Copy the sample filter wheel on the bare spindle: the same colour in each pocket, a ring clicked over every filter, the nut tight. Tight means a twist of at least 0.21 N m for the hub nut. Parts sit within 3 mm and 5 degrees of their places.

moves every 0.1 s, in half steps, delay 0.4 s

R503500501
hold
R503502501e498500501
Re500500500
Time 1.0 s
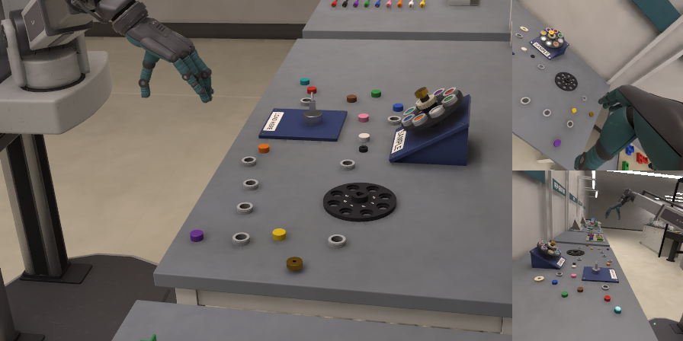C527 R460634596501600500598499479093t515490622i521603619m504605623r487605619l472601598e423594618

hold
Re500498500
Re500498500
Re499494503
Re501498502
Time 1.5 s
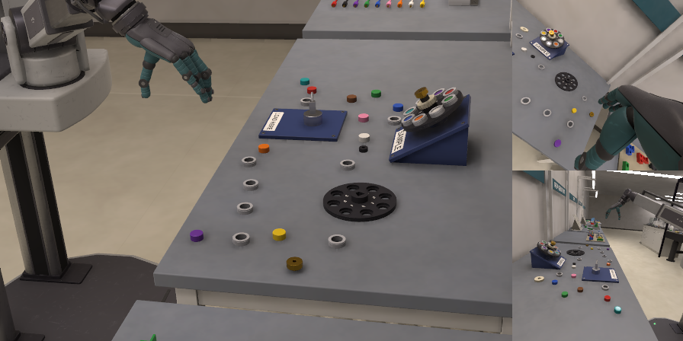C527 R460634596501600500598499480093t515490622i521603619m504605623r487605619l472601598e423594619

Re499494503
Re501494502
Re498496501
Re499494503
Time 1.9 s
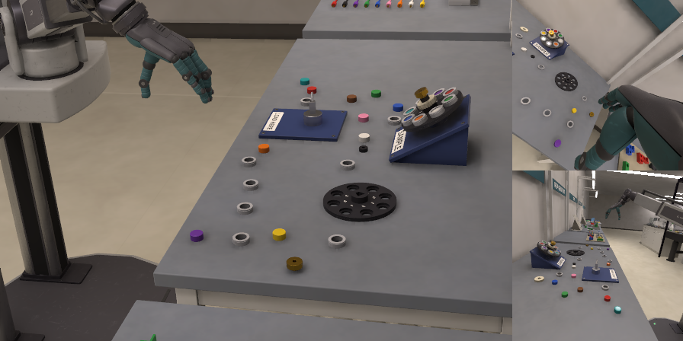C527 R460635596501600500598499479093t515490622i521603619m504605623r487605619l472601598e423593619

Re499494503
Re500496500
Re499492503
Re499494503
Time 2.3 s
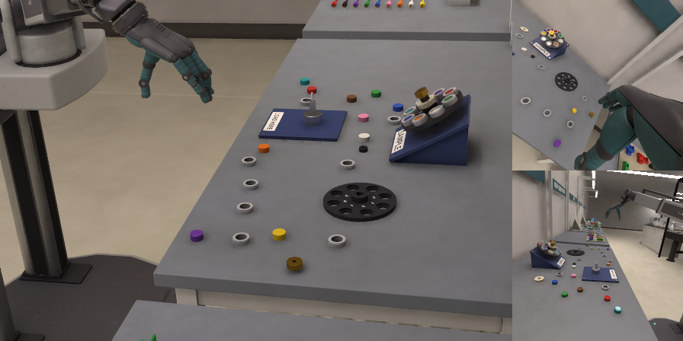C527 R460634596501600500598499480093t515490622i521603619m504605623r487605619l472601598e422592619

Re499494503
Re501496502
R503498501e500496500
hold
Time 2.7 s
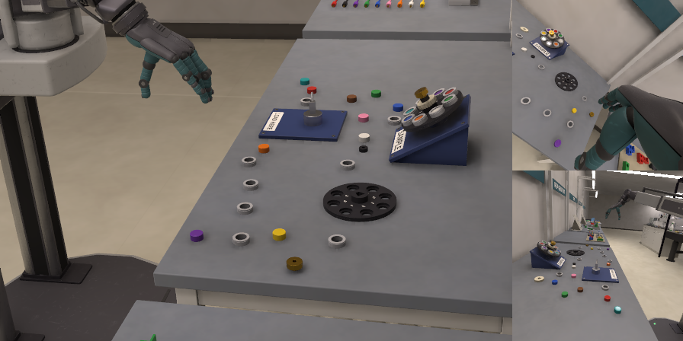C527 R460634595501600500598499479093t515490622i521603619m504605623r487605619l472601598e422591619

hold
hold
hold
hold
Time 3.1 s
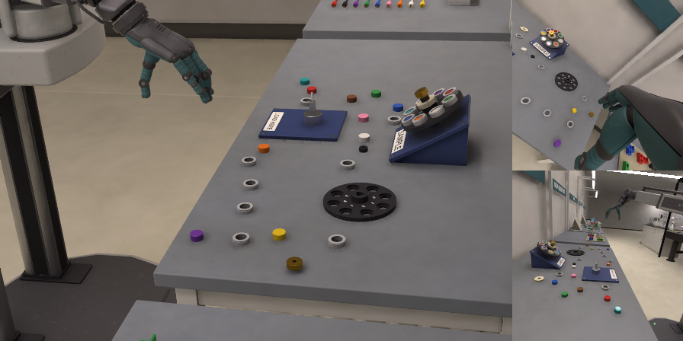C527 R460634596501600500598499479093t515490622i521603619m504605623r487605619l472601598e422590620

hold
Ri501500500r500493502l500499501
Ri502500500m501500500r500469502l501484506
Rm502500500r502439484l505455503
Rm502500500r503437461l508440484
Ri501500500r501459458l508451470
Rr501486476
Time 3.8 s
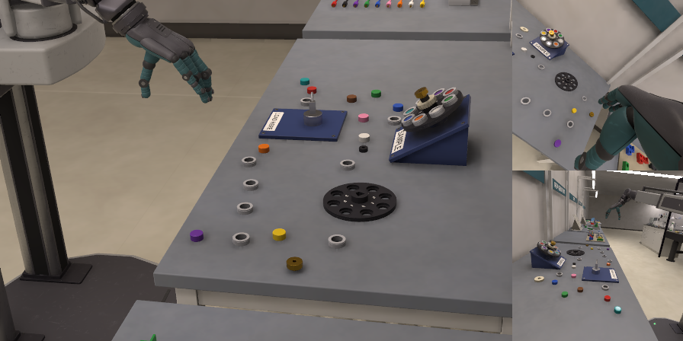C527 R460634596501600500598499479093t515490622i521603619m504605623r487604620l472601599e422590620

Rr501497494l503492483
Rr501499497
R517502505500502500500t500504500i500497501m500497500r501499495l502498495
R545508513500506500500t500507500i500494502m500493500
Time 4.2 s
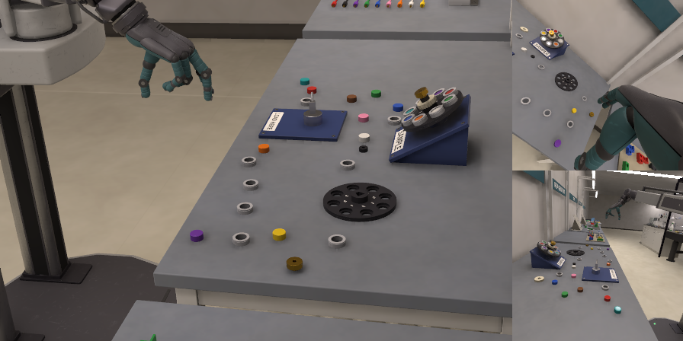C527 R460634596501600500598499479093t515490622i523603619m506605623r489534589l479541589e422590620

R573522520500510500500t500510500i500492503m500490500r500500498
R595540528498514501500t500510500i500492502m500489500
R602558529498514501500t500511500i500491502m500489500
R600570530500514500500t500511500i500490501m500489500
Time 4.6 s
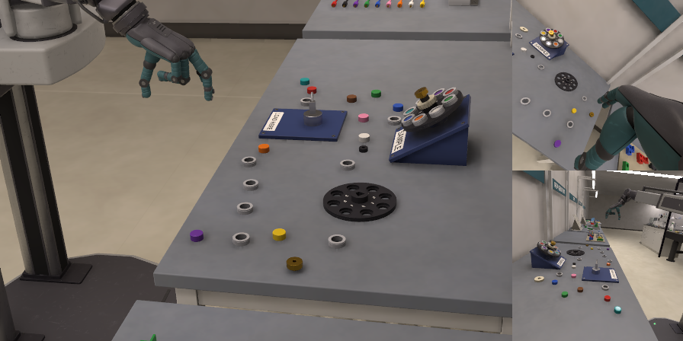C527 R461634596501600500598499479093t515491622i524603619m506605623r491531580l481533572e423590620

R597580527500514500500t500510500i500490501m500489500
R593586528500514500500t500508500i500490500m500489500
R590588527499512498500t500506500i500495500m500495500
R588590526497512499500t500505500i500496500m500495500
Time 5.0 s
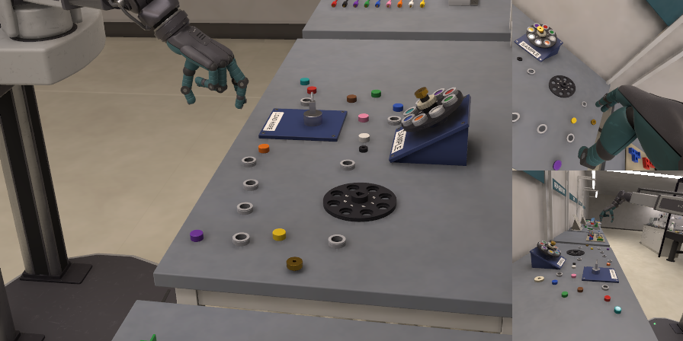C527 R479642601500600500596500470074t515503622i524593622m506592623r491531578l482532571e439597626

R588590526497514499500t499500500i500499500m500499500
R590588527500514500500t500503499i500493500m500493499r500500498l501500499
R593584528500514500500t500497500i500499500m500499500r500500499l501501500
R595578527497514499500t500501500i500498500
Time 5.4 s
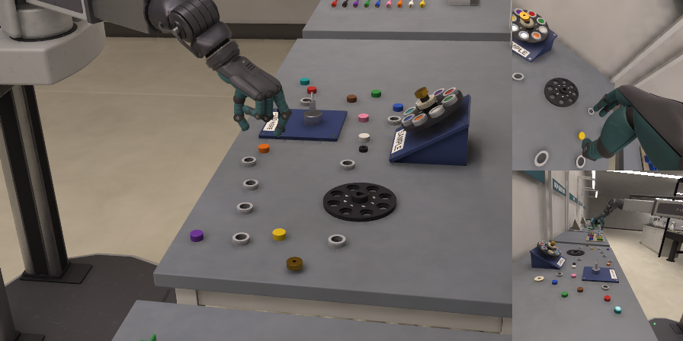C527 R498660606500600501592501461051t515514622i524581623m506579623r491531578l482532571e456611633

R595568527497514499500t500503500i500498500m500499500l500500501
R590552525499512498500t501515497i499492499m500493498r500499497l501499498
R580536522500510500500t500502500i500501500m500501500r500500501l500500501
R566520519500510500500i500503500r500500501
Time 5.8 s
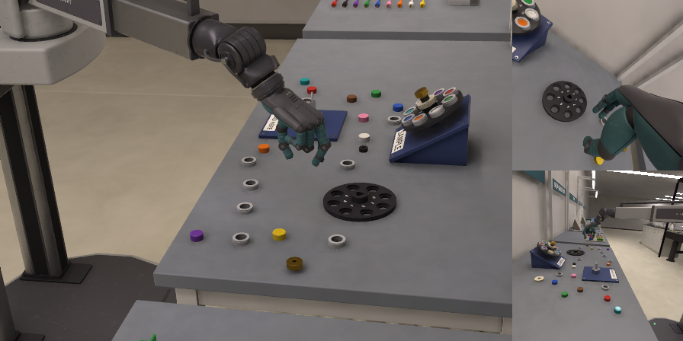C527 R517678612499600501588501452044t515517622i524576623m506575623r491531578l482532570e474627639

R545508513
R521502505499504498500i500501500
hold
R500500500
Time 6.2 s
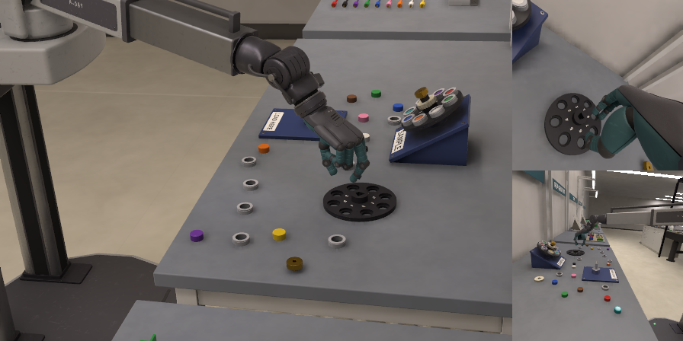C527 R536690617499600500583501445033t516525621i523572623m506572622r491531577l482532569e491637644

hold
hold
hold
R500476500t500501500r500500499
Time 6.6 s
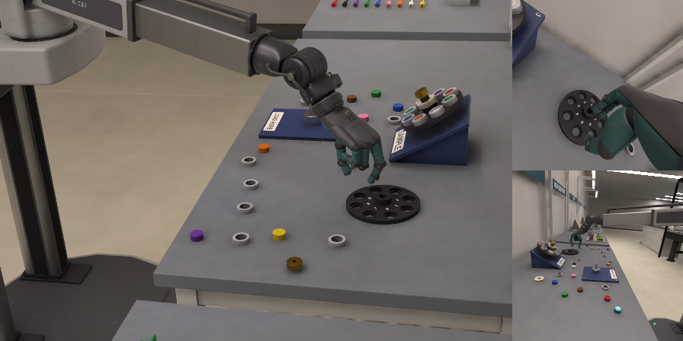C527 R542691619500600500581500442043t515519622i524577623m506576623r491531579l481532571e497638646

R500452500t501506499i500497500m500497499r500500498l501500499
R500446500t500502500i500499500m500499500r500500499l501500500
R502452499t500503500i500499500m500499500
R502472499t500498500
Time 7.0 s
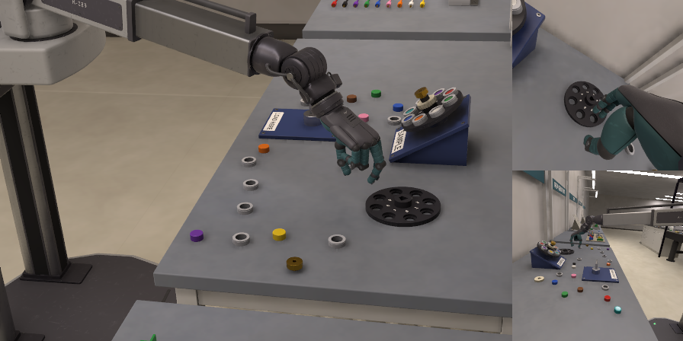C527 R542691619500600500581500442043t515519622i524577623m506577623r491531579l481532571e497638646

hold
hold
hold
B500499500
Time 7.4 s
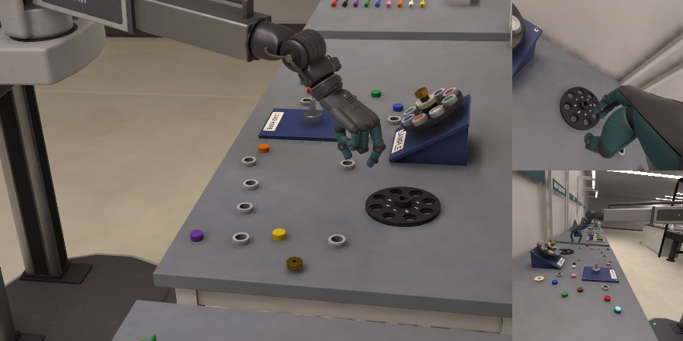C527 R542681619500600500581500442038t515522622i524575623m506575623r491531578l482532570e497630647

B501491500
R500500500 B504477500
B506463500
B507452500
B508446500
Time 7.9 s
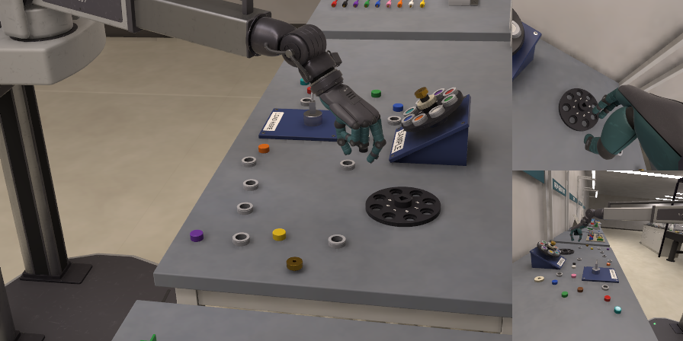C527 R542680619500600500581500442040t515520622i524575623m506575623r491531578l482532570e497629646

B508447499
B507454499
B505466500
R502498506498500501500 B503482500
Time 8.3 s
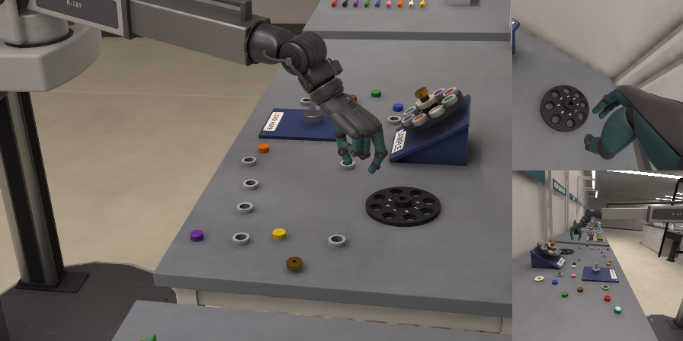C527 R541680605500600500581500442040t515520622i524575623m506575623r491531578l482532570e496629632

hold
R500496506
hold
hold
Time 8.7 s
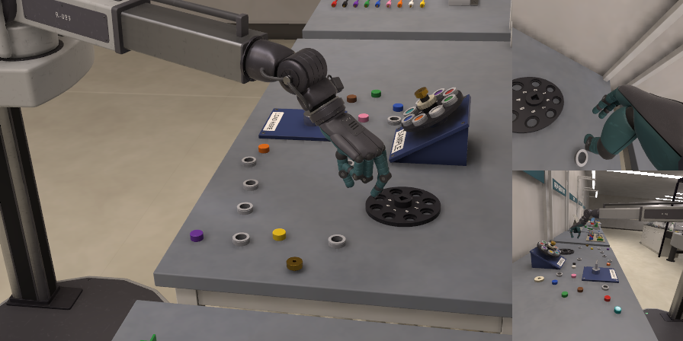C527 R539680584500600501581500442040t515520622i524575623m506575623r491531578l482532570e495629613

hold
hold
hold
R520506525t500498500i500501500m500501500
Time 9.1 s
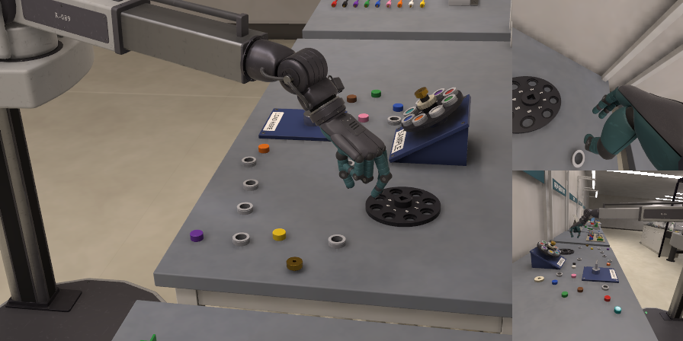C527 R539680584500600500581500442040t515520622i524575623m506575623r491531578l482532570e495629612

R540514551
R556528573
R564538583i500501500m500501500
R564542583
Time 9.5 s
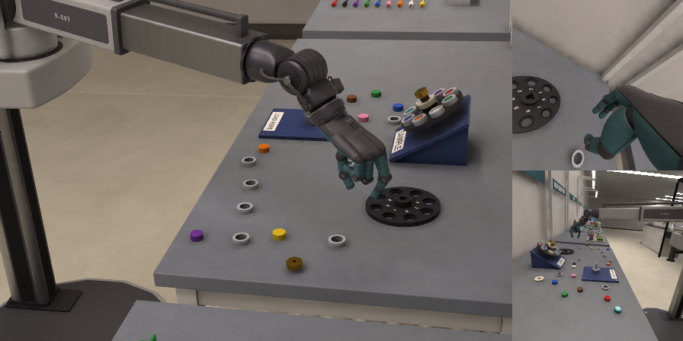C527 R540680584500600500581500441040t515520622i524575623m506575623r491531578l482532570e495629612

R557538575502502499500
R548524563
R537512548
R520506527
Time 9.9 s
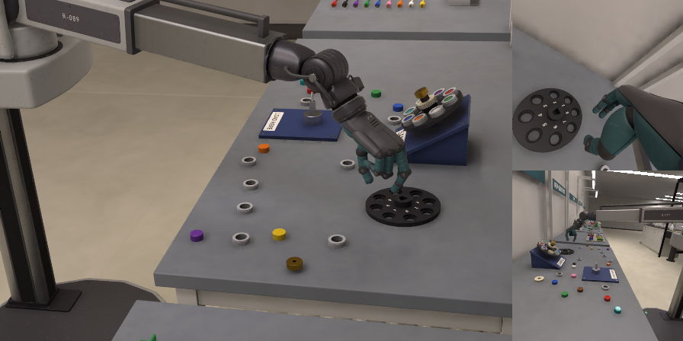C527 R552686600500600500581500442043t515519622i524576623m506576623r491531578l482532570e504633623

R508502510
hold
hold
hold
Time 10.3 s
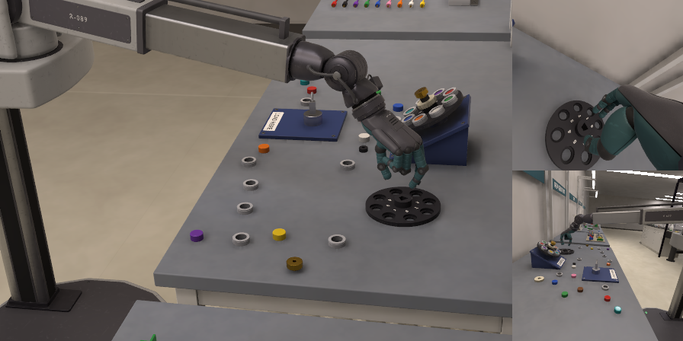C527 R561691612500600500581500441043t515519622i524577623m506577623r491531578l482532570e514638635

hold
R499500498
hold
R499500498
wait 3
R501508497500478500500
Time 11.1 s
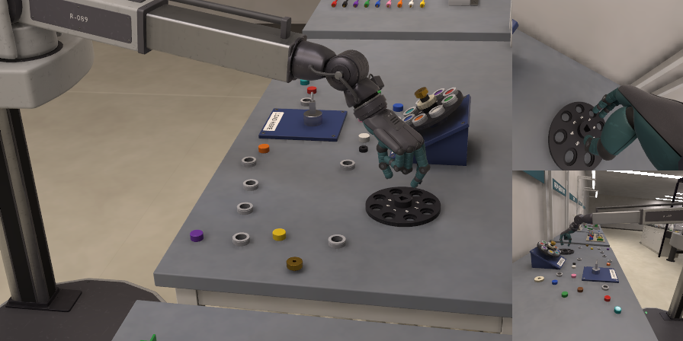C527 R561691612500600501581500441043t515519622i524577623m506577623r491531578l482532570e514638636

R501516496500456500500t500506499i500497500m500497499r500500499l500500499
R499520496500444500500t500501500i500499500m500499500r499500500l500500501
R499518496499444498500t500504500i500498500m500498500r500500499l501500500
R501518496499444498500t501511498i500495499m500495499r500499497l501500498
R501520496502448499500t500500501i500499500m501500500r501500500l501501500
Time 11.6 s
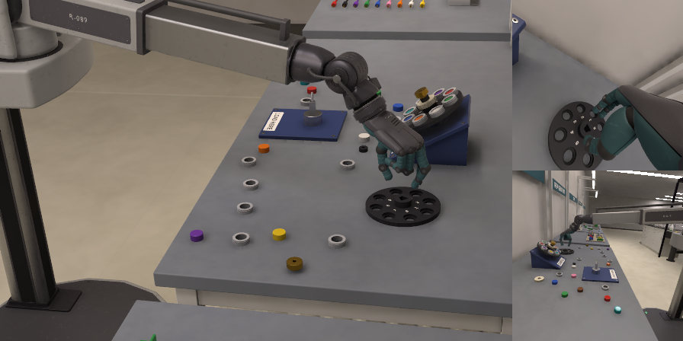C527 R561692612500600500586500449043t515519622i524576623m506577623r491531578l482532570e514639635

R501522496502466499500t500496501m500501501r500500501
R499524498m500502501
R500522500i500501500l500500501
R500518500
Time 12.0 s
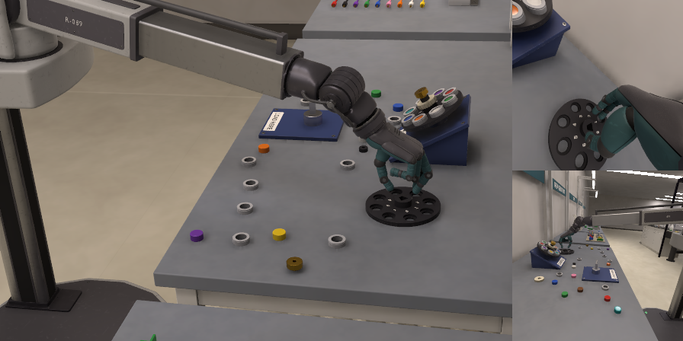C527 R561696611500600499599500487031t516527621i524572622m506573622r491531577l482532569e511643625

R500514500
R500512500
hold
hold
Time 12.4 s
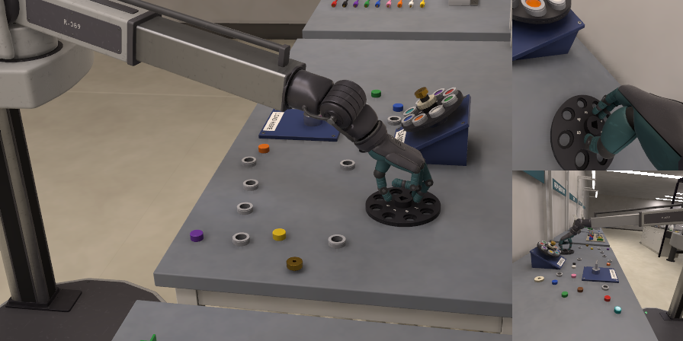C527 R561701611500600500600500497039t515521622i524574623m506575623r491531578l482532570e512647621

R502502499
R502498499
hold
R500498500t499501500
hold
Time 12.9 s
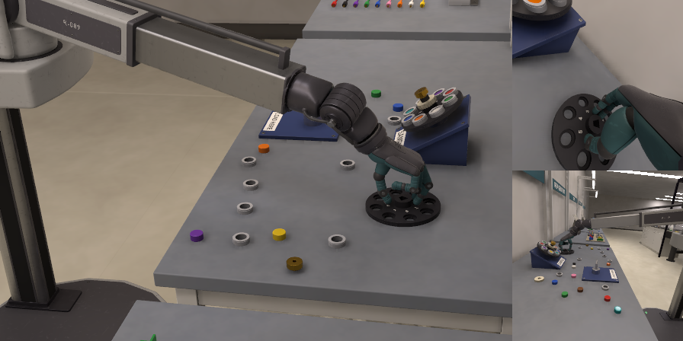C527 R561702611500600500600500497039t515521622i524574623m506575623r491531578l482532570e512648621

hold
Rt500502500m500498500
Rt500505500i500496500m500495500
Rm500495500
Rt500505500m500495500
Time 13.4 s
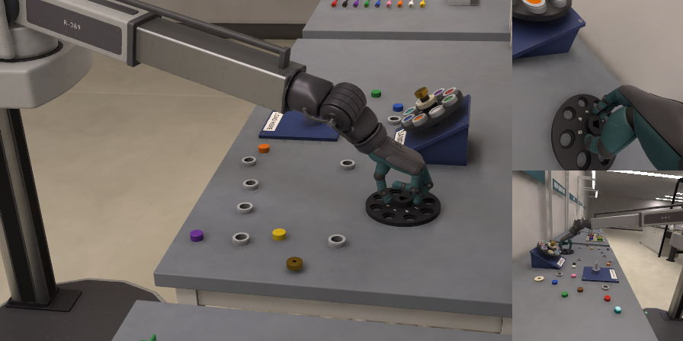C527 R561702611500600500600500497039t515521622i524574623m506574623r491531578l482532570e512648621

Rt500501500i500497500m500499500
Rt500499500i500497500
Ri500497501
Ri500496500
Rt501506499i500499500m500497499r500500499
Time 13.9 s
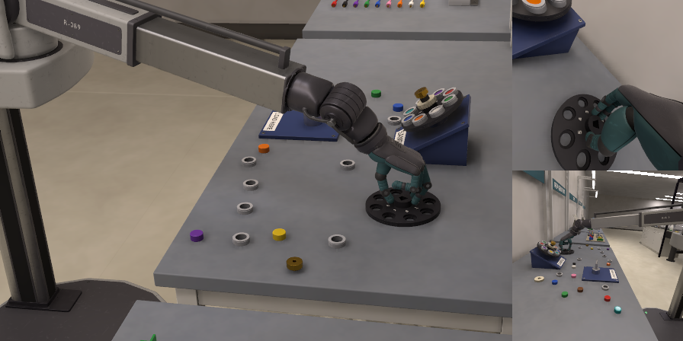C527 R561702611500600500600500497030t515525622i524570623m506570623r491531578l482532570e512648621

Rt501507498m500496499r500499496l501499497
R499496498m500497499l501499496
R500472500t500506499i499498499m500496499r500499496
R500444500i499497499r500499496l501500497
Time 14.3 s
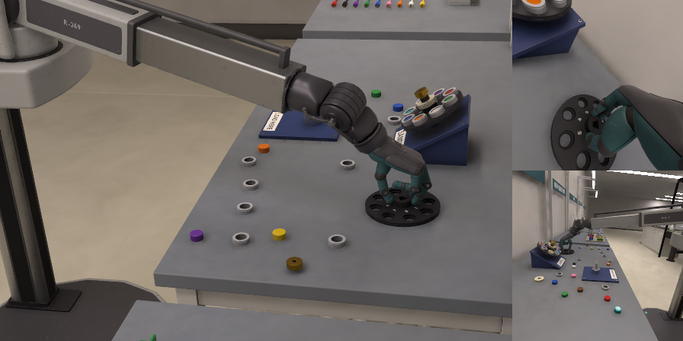C527 R561702611500600500600500497030t514523622i524567623m506570623r491531578l482532570e512648621

R500418500r500499496l501500497
R500404500t500506499r500499496l501500497
R502398499t500508498m500496499r500499496l501500498
R502398499i500497500m500495499r500499496l501500498
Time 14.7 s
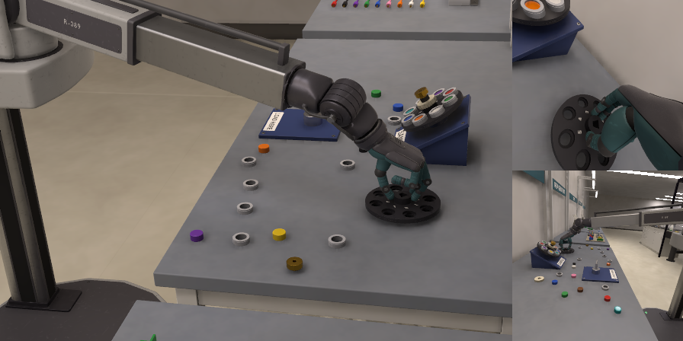C527 R561698611501600500600499497029t515525622i524568623m506570623r492530575l482531566e512646621

R500408500t500509498r500500496l501500498
R500416500l501500498
R499432498r500500497l501500498
R501446497r500500497
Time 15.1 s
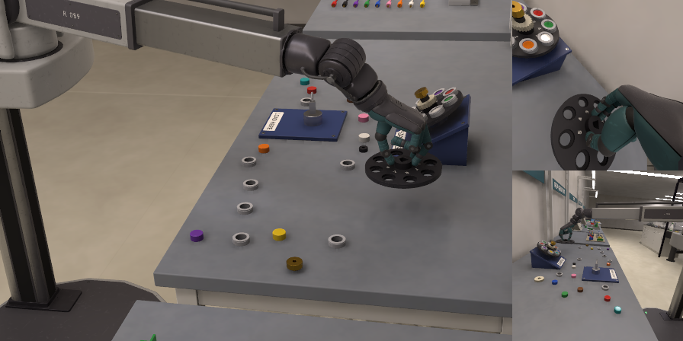C527 R561678611501600500600499497028t515525622i523568623m506569623r492529570l483531563e511630621

R502470499
hold
R500498500
hold
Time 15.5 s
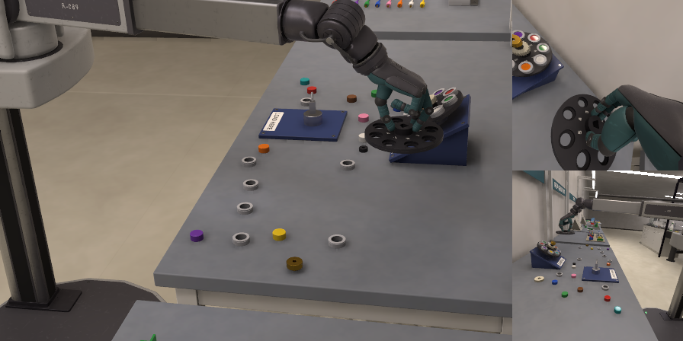C527 R561662611500600500600500497028t515526622i524568623m506569623r492529567l483531560e511614621

hold
R500500500 B498507500
B496519500
B493531500
B491541501
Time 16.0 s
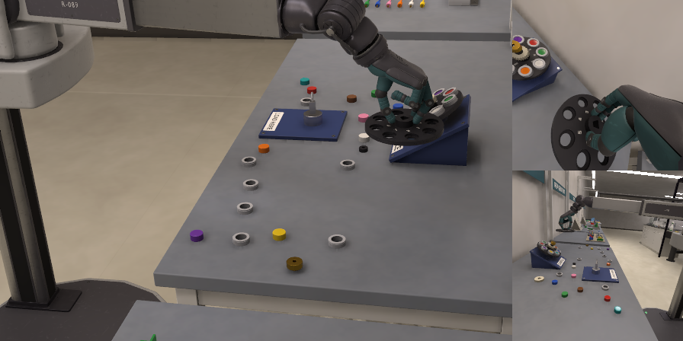C527 R561659611500600500600500497028t515526622i524568623m506569623r492529566l483531559e512611621

B489549501
B488552500
B489551500
B490546500
